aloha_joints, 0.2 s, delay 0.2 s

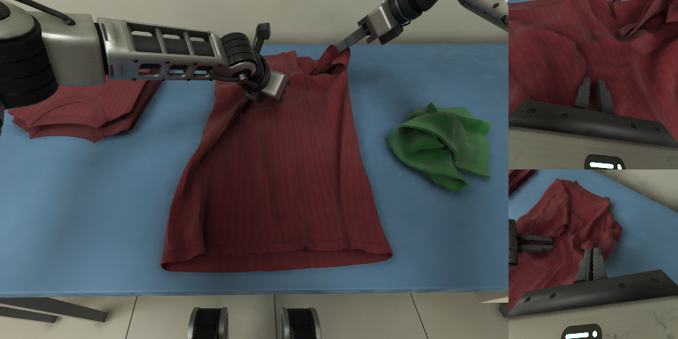R joints 91 32 -86 45 -64 61 -45, 685 -211 909, 42 52 -74, 78 -63 0, 3. L joints 92 11 -109 71 -112 34 43, 625 -53 818, 58 -41 -71, -58 -82 0, 13. Torso joints 290. Base. Head 0 52. Camera 115 0 1157, 62 0 -79, 0 -100 0
[1.606, 0.184, -1.908, 1.243, -1.959, 0.598, 0.753, 0.12, 1.581, 0.562, -1.505, 0.785, -1.118, 1.067, -0.790, 0.03, 0.290, 0.000, 0.000, 0.000, 0.001, 0.906]

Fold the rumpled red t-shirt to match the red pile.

[1.605, 0.182, -1.909, 1.240, -1.955, 0.600, 0.750, 0.12, 1.574, 0.637, -1.492, 0.782, -1.114, 1.089, -0.816, 0.00, 0.290, 0.000, 0.000, 0.000, 0.001, 0.906]
